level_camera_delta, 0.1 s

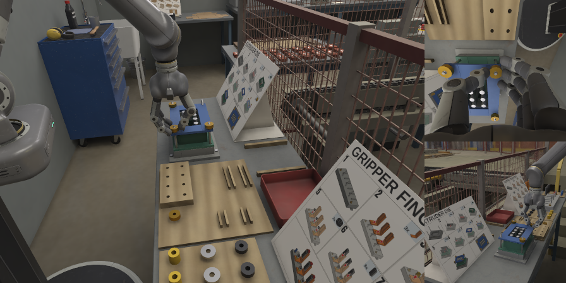R -138 433 811, 0 100 0, -99 0 -10, 23, tips 0 -23 176, 30 18 177, 0 23 179, -30 17 177. Base. Camera 1427, -2 53 85, 100 4 0

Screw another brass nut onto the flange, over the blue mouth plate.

R499500500500515500485t500508498i500500500m500491498r500499500 B500500500
